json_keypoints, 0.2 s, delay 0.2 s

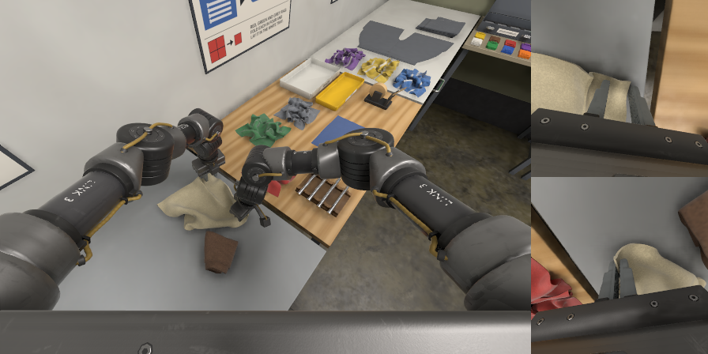R 475 73 858, 15 18 -97, -77 64 0, 4. L 647 221 835, 9 16 -98, 63 -77 -7, 31. Base. Head 0 54. Camera 122 0 1559, 58 0 -81, 0 -100 0
{"right": {"points": [457.1, 50.9, 974.1, 484.6, 65.3, 857.6, 466.0, 80.9, 857.6]}, "left": {"points": [636.1, 201.6, 953.0, 662.8, 201.3, 833.3, 630.7, 240.3, 836.8]}, "base": [0.0, 0.0, 0.000], "head": [0.001, 0.950]}

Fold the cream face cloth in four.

{"right": {"points": [457.5, 51.2, 974.0, 483.4, 66.8, 857.5, 468.1, 79.7, 857.5]}, "left": {"points": [632.5, 207.5, 950.1, 656.4, 210.6, 830.7, 629.9, 242.8, 833.5]}, "head": [0.002, 0.949]}
